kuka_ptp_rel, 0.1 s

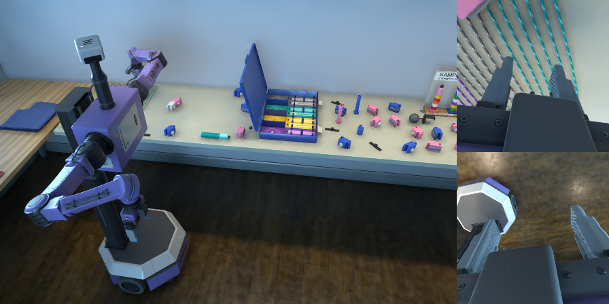R joints 103 102 96 117 43 139 142, 347 -481 251, 0 0 -100, 0 -100 0, 94. L joints 134 79 -113 64 100 -89 -56, -164 755 95, 0 0 -100, 87 -50 0, 49. Torso joints 688. Base. Camera 874 -1230 1298, -18 74 -65, 98 19 -5

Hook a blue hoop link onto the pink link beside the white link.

R: PTP_REL {A1 0.03, A2 0.16, A3 0.07, A4 0.14, A5 -0.01, A6 0.06, A7 -0.06}
L: PTP_REL {A1 0.03, A2 0.16, A3 -0.14, A4 -0.13, A5 0.20, A6 -0.14, A7 0.01}
SET_base({forward 12.8, left 0.0, turn_left 0.00})
